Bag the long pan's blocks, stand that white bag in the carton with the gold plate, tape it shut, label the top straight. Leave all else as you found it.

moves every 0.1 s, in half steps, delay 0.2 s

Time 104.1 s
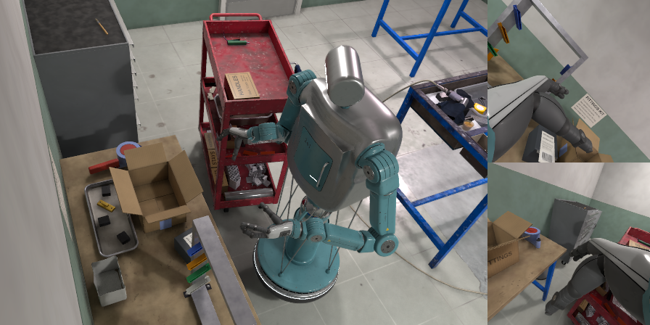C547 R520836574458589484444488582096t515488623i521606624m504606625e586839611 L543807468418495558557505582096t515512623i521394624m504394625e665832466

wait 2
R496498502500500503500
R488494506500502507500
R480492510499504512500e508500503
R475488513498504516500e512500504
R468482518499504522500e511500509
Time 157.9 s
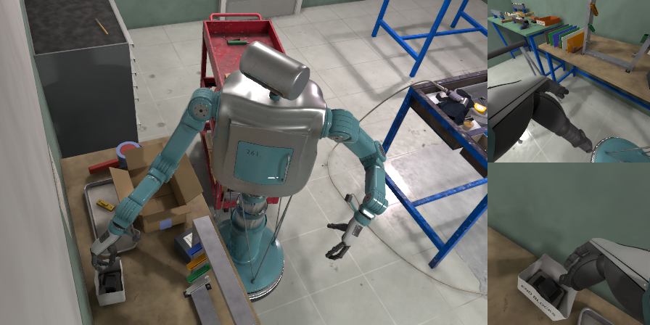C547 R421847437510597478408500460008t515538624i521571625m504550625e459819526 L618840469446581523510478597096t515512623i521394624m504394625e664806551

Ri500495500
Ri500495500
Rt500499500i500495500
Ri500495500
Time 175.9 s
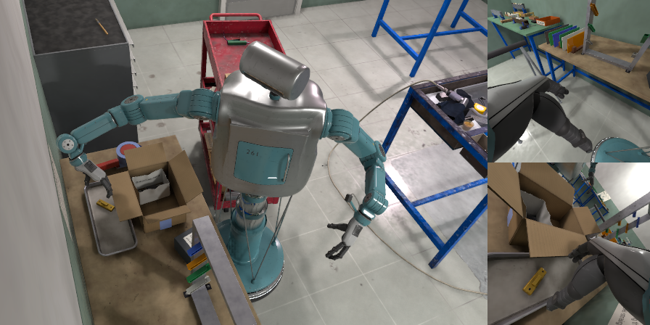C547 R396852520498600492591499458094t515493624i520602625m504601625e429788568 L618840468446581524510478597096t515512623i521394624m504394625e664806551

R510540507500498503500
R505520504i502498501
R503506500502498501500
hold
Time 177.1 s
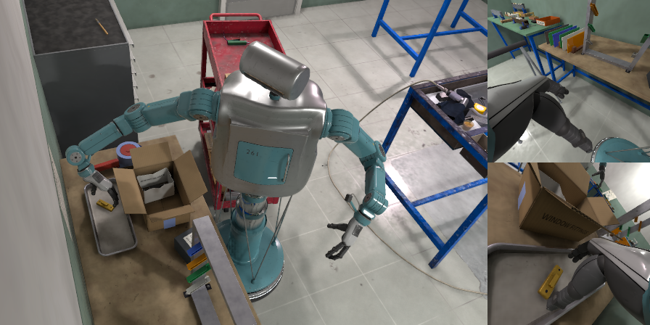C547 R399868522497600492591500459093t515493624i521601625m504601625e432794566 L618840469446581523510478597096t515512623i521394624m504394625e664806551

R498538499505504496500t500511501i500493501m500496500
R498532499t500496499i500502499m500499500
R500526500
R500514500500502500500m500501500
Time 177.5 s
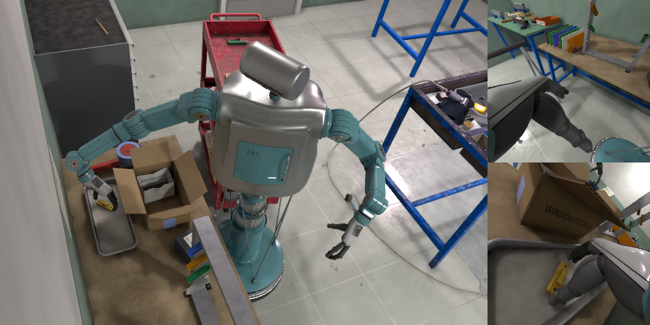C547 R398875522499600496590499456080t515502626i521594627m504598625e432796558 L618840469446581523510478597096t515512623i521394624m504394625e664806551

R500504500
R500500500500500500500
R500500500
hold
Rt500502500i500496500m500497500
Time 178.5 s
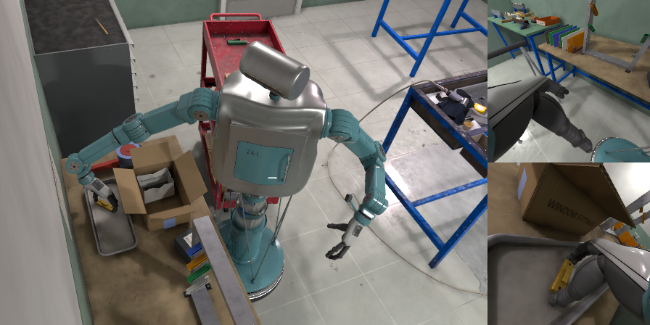C547 R398878522500600496590499455079t515499625i521592625m504594625e432798555 L618840469446581523510478597096t515512623i521394624m504394625e664806551

Rt500499500i501500500m500495500
Rt500502500i500497500m500499500
Rt500510501i500494501m500499500
Rt501517501i500490501m500497500
Rt501518500i500489500m500496499
R498492499t501517500m500495499
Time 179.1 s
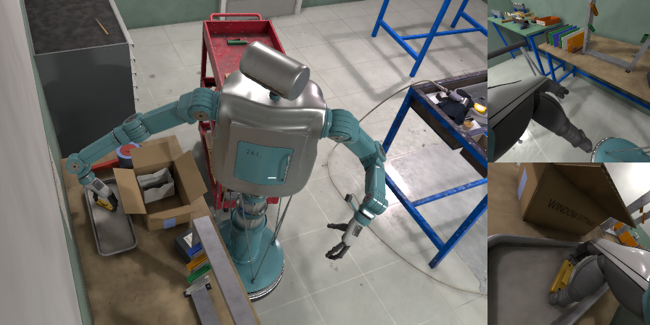C547 R399878522500600496590499455074t515500625i521589625m504589625e432798555 L618840469446581523510478597096t515512623i521394624m504394625e664806551

R498480499
R497462500i499488500
R497450500
R498454499e491476531
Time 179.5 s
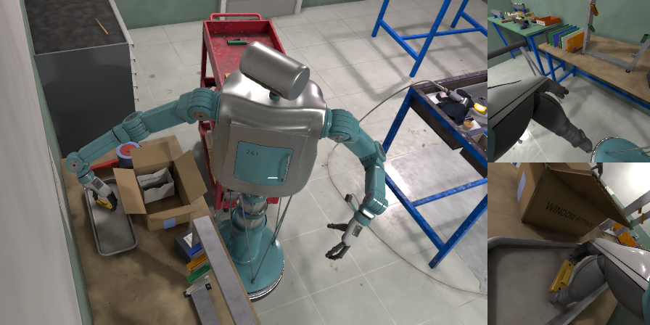C547 R398875522499600496590499455073t515501624i521588625m504589625e432797557 L618840468446581524510478597096t515512623i521394624m504394625e664806551

R498466499
R498480499
hold
hold
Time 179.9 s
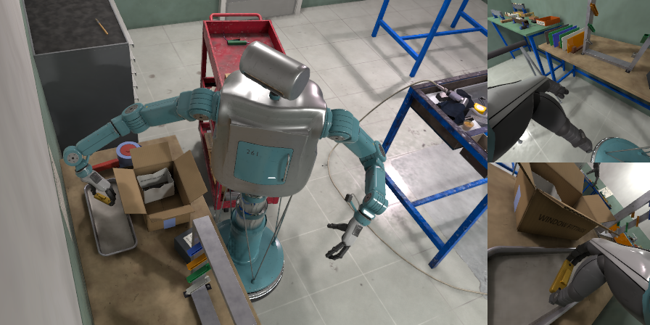C547 R398866522499600496590499455073t515501624i521588625m504589625e430793563 L618840469446581523510478597096t515512623i521394624m504394625e664806551

hold
R495496496498502503500
R488492493492506507500
R478484486487512513500
R473472479483516519500
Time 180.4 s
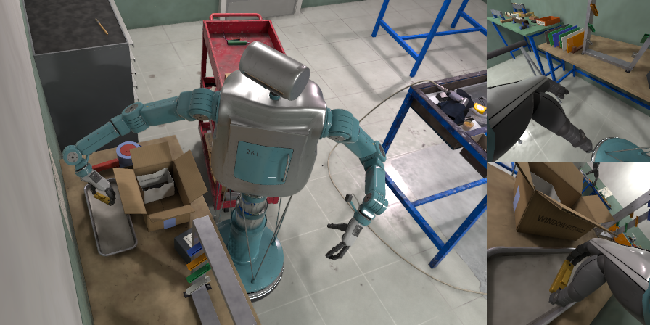C547 R397866522499600496589499455073t515501624i521588625m504589625e430792564 L618840468446581523510478597096t515512623i521394624m504394625e664806551

R475450473481516521500
R483430469481514518500
R502414468489510511500
R521408473496504505500
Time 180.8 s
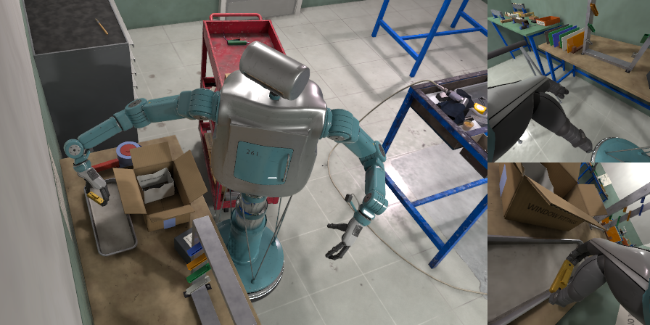C547 R392859517486598485584504446073t515501624i521588625m504589625e432792571 L618840469446581523510478597096t515512623i521394624m504394625e664806551

R537408478500498500500
R551414483501494498500
R569428490505488496500e503480525
R582444498508486493500e505482524
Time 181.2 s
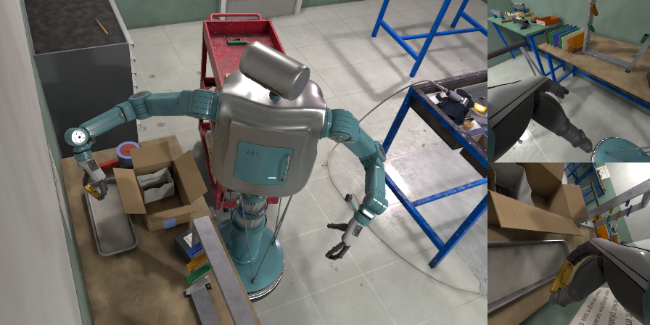C547 R395840511480596481582506443073t515501624i521588625m504589625e434788579 L618840469446581523510478597096t515512623i521394624m504394625e664806551

R593460503510484490500
R597472509511482489500
R600482511510480490500
R600490514510482490500
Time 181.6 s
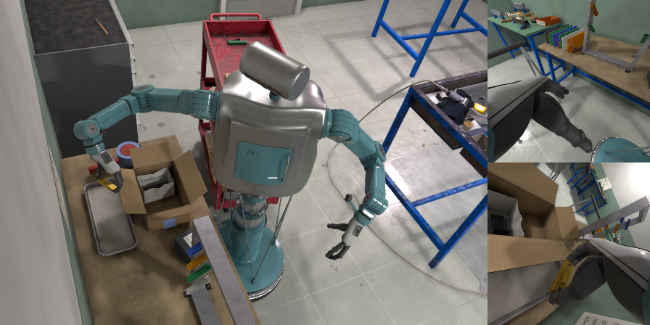C547 R412827510485598485587506451073t515501624i521588625m504589625e436785584 L618840469446581523510478597096t515512623i521394624m504394625e664806551

R598506517509484489500
R595524520509484489500
R590540524506486489500e535530520
R582552525504490491500e543536520
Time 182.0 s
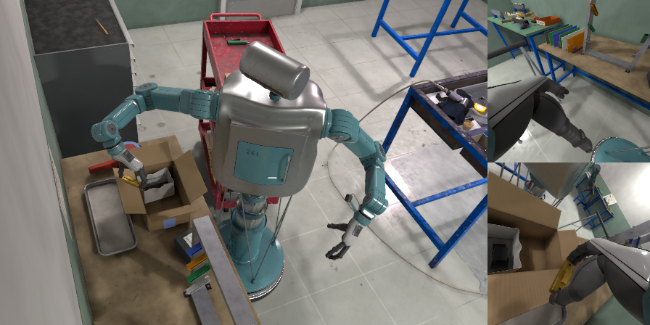C547 R434825514492599491593504463073t515501624i521588625m504589625e439786588 L618840469446581524510478597096t515512623i521394624m504394625e664806551

R569564522503494492500
R553574516504496495500
R535582507t499516501i500489500m500495500
R522584501501500498500
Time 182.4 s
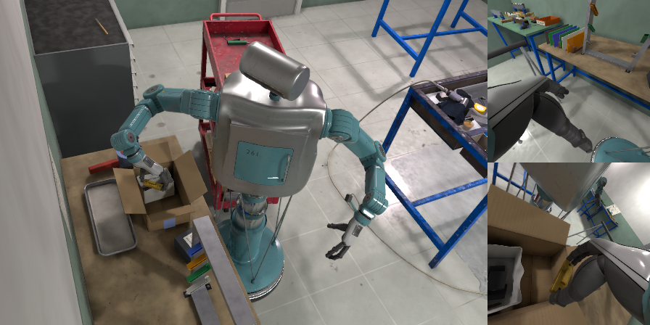C547 R453838519499600495596499470073t515501624i521588625m504589625e448793593 L618840469446581523510478597096t515512623i521394624m504394625e664806551

R514584501500502500500
R513584500500502500500
R512584497500502500500
R511580499500502500500t502516500
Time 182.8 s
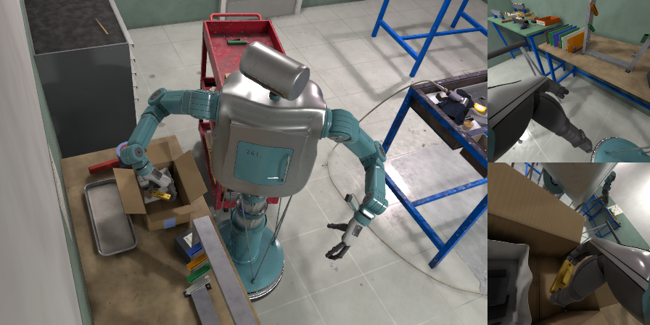C547 R457854520500600496595499470073t514501625i521588625m504589625e452796592 L618840468446581524510478597096t515512623i521394624m504394625e664806551

R508566499
R504550498500502500500
R501534498
R500524500
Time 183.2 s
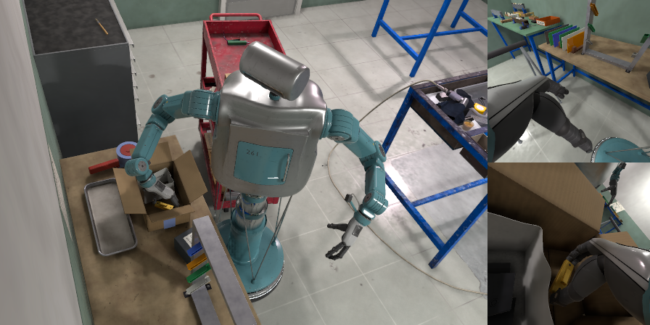C547 R460871520500600496595498469073t515501625i521588625m504589625e455802589 L618840468446581524510478597096t515512623i521394624m504394625e664806551

hold
R500502500
hold
R500500500
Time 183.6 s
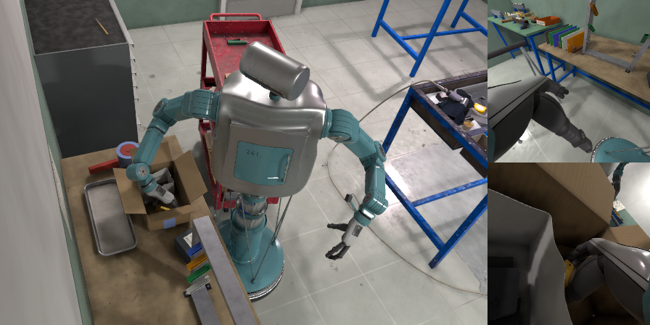C547 R460877520500600496595498469073t515501625i521588625m504589625e456804588 L618840469446581523510478597096t515512623i521394624m504394625e664806551

Rt501512501i499491500m500496500
Rt500504500i500497500m500499500
Rt500499500i500501500m500501500
Rt500499500m500502500
Rt500499500i500502500m500502500
Rt500498500i500503500m500503500
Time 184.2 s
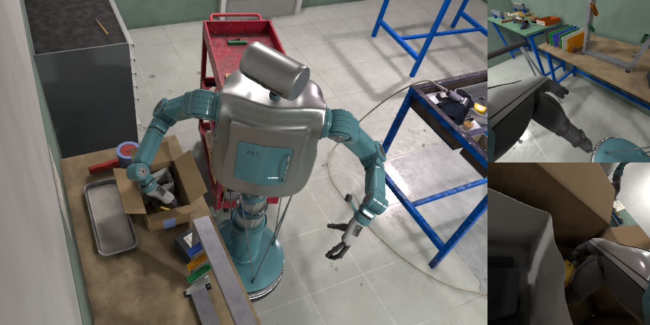C547 R460877520500600496595498469076t515499624i521590625m504590625e456804588 L618840469446581523510478597096t515512623i521394624m504394625e664806551

Rt500497500i500504500m500504500
Ri500504500m500505500
Rt500500501i500504500
Rt500501500
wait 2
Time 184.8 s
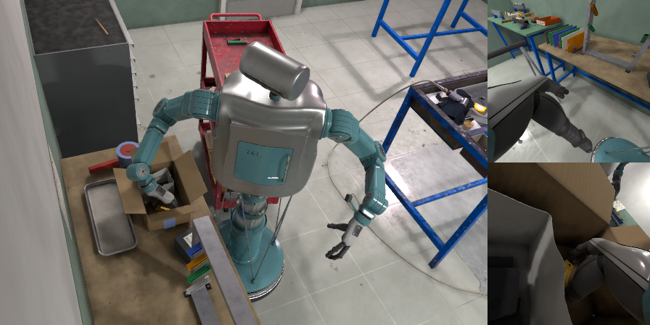C547 R460877520500600496595498469085t515497625i521597625m504597625e456804588 L618840469446581523510478597096t515512623i521394624m504394625e664806551

R500498500
R500486500
R500472500
R500448500
R499426502e494476518
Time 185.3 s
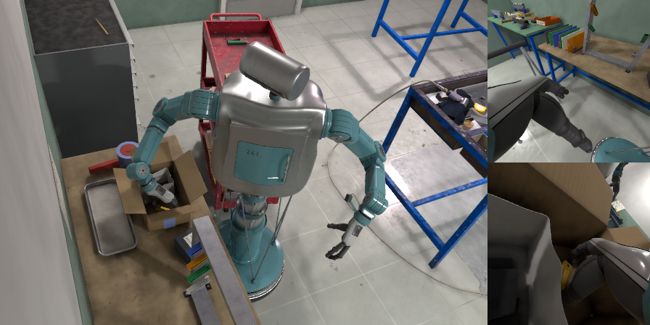C547 R460875519500600496595498469085t515497624i521597625m504597625e456804588 L618840469446581523510478597096t515512623i521394624m504394625e664806551

R500412503e491472518
R500404500e487472517
R496400492501506498500
R489402484500514497500
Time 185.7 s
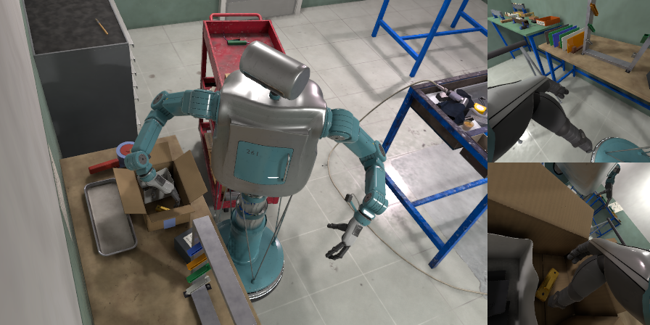C547 R460858520500600496595499469085t515497624i521597625m504597625e454799592 L618840469446581523510478597096t515512623i521394624m504394625e664806551

R482416471499524494500
R476432462499530492500
R474448458500532490500
R476458459500532493500
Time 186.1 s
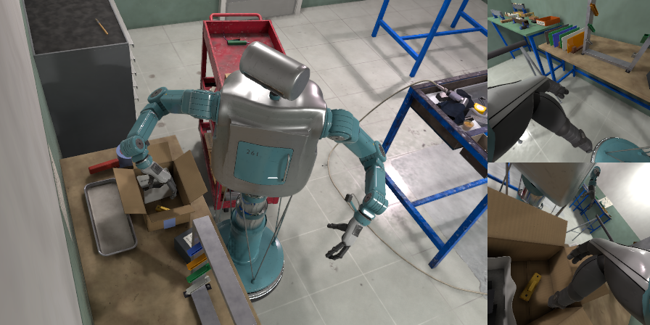C547 R457839515502600495590496457085t515497624i521597625m504597625e451795593 L618840469446581523510478597096t515512623i521394624m504394625e664806551

R483470469499524494500
R489482481498516496500
R493492492
hold
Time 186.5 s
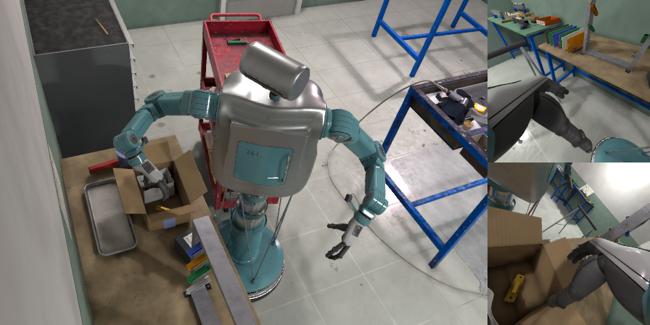C547 R453831508506600495579492440085t515497624i521597625m504597625e447796589 L618840469446581524510478597096t515512623i521394624m504394625e664806551

hold
hold
B500500498
B499500492
B498500484
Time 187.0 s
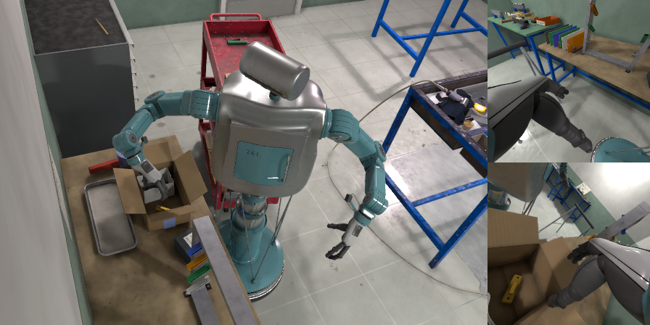C547 R453830507507600494578491438085t515497624i521597625m504597625e447796589 L618840468446581524510478597096t515512623i521394624m504394625e664806551

R500500500 B497500476
B496500467
B495500459
B495500453
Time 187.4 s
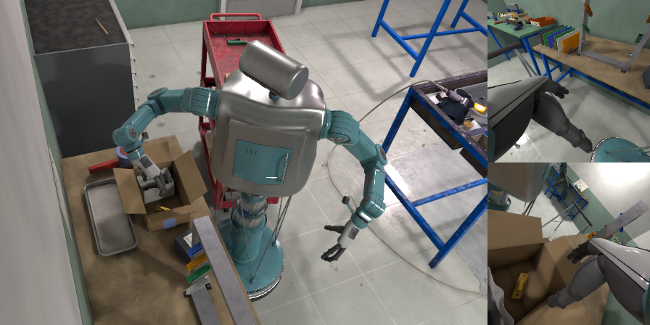C547 R450830514506600494574491434085t515497624i521597625m504597625e449796595 L613840466447581527516478596096t515512623i521394624m504394625e664806546

B494501446
B493501440
B493500435
B492500430
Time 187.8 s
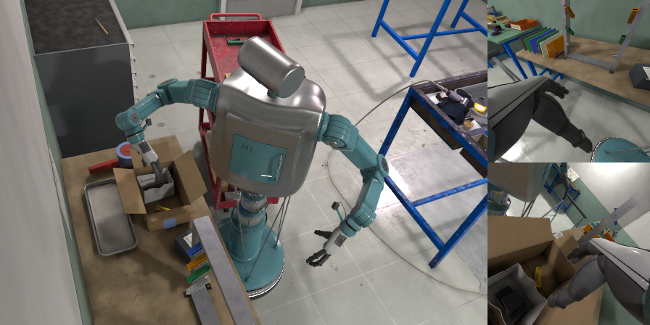C547 R447830533505600493563491423085t515497624i521597625m504597625e457796611 L600841460452581535530478593096t515512623i521394624m504394625e663806533

B492500426
B492501423
B491501421
B491500420
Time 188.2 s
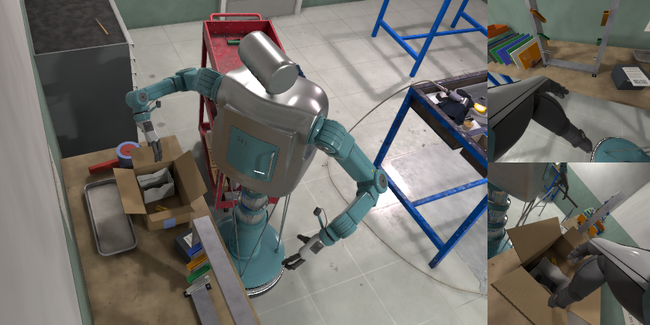C547 R446830561504600492545491411085t515497624i521597625m504597625e473796634 L579840456461581544550478584096t515512623i521394624m504394625e657806513

B491500420
B491501421
B491501422
B491500424
